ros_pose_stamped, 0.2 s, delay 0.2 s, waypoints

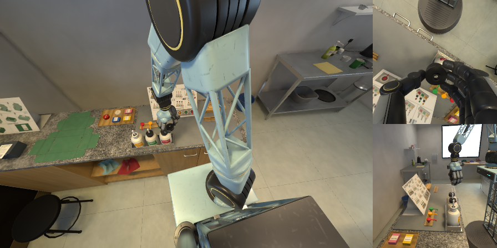R 495 168 258, -2 -4 -100, -36 93 -3, 46, tips 0 -33 175, 30 26 177, 0 36 179, -30 25 177. Base. Camera 10 185 940, 56 -15 -81, -26 -97 0
pose: {position: {x: 0.4947, y: 0.1679, z: 0.2582}, orientation: {x: 0.181, y: -0.983, z: 0.017, w: 0.013}}
gripper: {position: 0.0460}
thumb: {thumb_x: 0.0000, thumb_y: -0.0331, thumb_z: 0.1754}
index: {index_x: 0.0303, index_y: 0.0261, index_z: 0.1770}
middle: {middle_x: 0.0000, middle_y: 0.0362, middle_z: 0.1785}
ring: {ring_x: -0.0303, ring_y: 0.0249, ring_z: 0.1768}
base: {forward: 0.0000, left: 0.0000, turn_left: 0.000}

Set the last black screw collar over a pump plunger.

pose: {position: {x: 0.5074, y: 0.2700, z: 0.2765}, orientation: {x: 0.480, y: -0.877, z: 0.011, w: 0.016}}
gripper: {position: 0.0311}
thumb: {thumb_x: 0.0000, thumb_y: -0.0252, thumb_z: 0.1735}
index: {index_x: 0.0303, index_y: 0.0260, index_z: 0.1770}
middle: {middle_x: 0.0000, middle_y: 0.0242, middle_z: 0.1763}
ring: {ring_x: -0.0303, ring_y: 0.0248, ring_z: 0.1768}
base: {forward: -0.0001, left: 0.0000, turn_left: 0.001}
